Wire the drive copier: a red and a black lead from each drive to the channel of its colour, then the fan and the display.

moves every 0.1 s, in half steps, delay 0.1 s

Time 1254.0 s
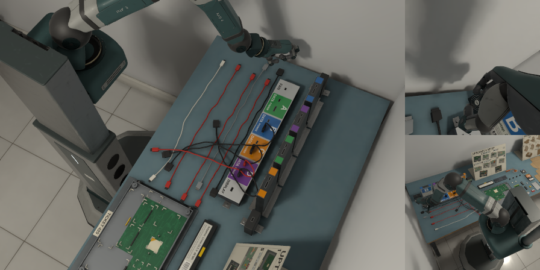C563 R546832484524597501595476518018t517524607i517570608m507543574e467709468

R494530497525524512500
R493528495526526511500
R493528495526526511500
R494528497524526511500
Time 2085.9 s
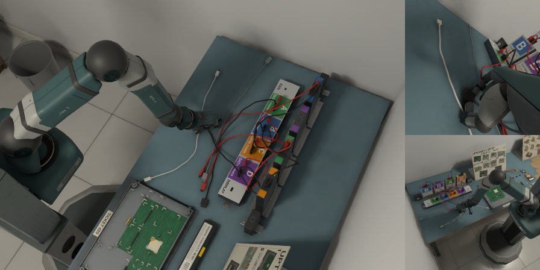C563 R478858434500600501594499533009t518529606i518563608m507544568e426722411

R499500498519528505500
R499502498521528504500
R500502497523528502500
R499502498523528502500
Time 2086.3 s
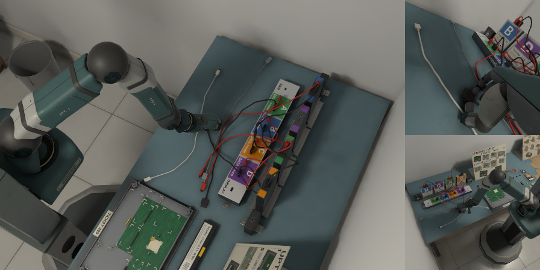C563 R477858434498599517599500512009t518530606i518563608m507544568e427723410

R499502498524528501500
R499502498523528500500
R500502500524526498500
R500502500525526495500
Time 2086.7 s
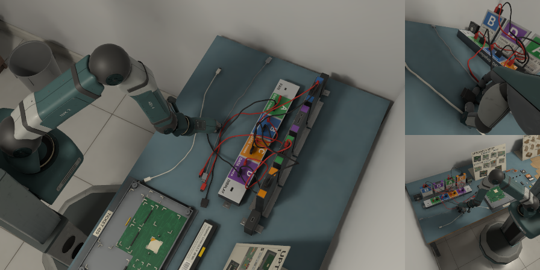C563 R477858434503594533600500491009t518530606i518563608m507544568e428724410

R499502498526526494500
R499502498526524494500
R499502498526522494500
R499502498522518495500
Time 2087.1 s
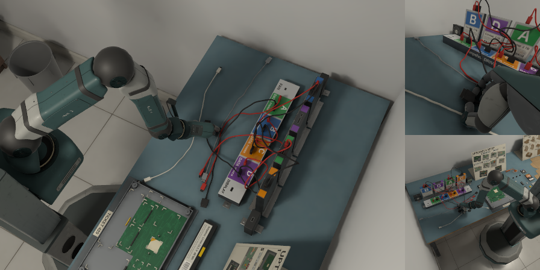C563 R478858435514586549596500473009t518530606i518563608m507544568e430728410

hold
hold
hold
R500484500t500503499i501495499
